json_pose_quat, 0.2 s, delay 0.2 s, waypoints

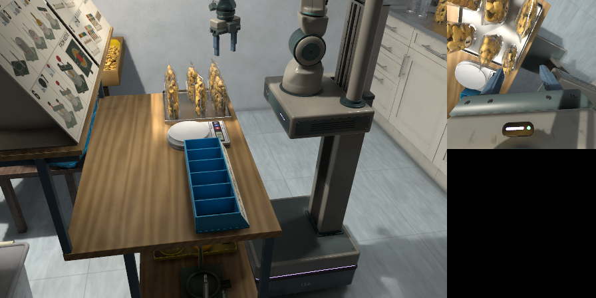R 331 -140 245, 0 -1 -100, -87 -49 1, 70. Base. Camera 601 1286 747, -16 -82 -55, -98 18 1
{"arm": {"position": [0.331, -0.140, 0.245], "rotation": [0.005, 0.862, -0.507, 0.002], "gripper": 0.070}, "base": [0.000, 0.000, 0.000]}

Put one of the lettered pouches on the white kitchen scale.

{"arm": {"position": [0.348, -0.115, 0.230], "rotation": [0.004, 0.775, -0.632, 0.000]}, "base": [0.000, 0.000, 0.001]}
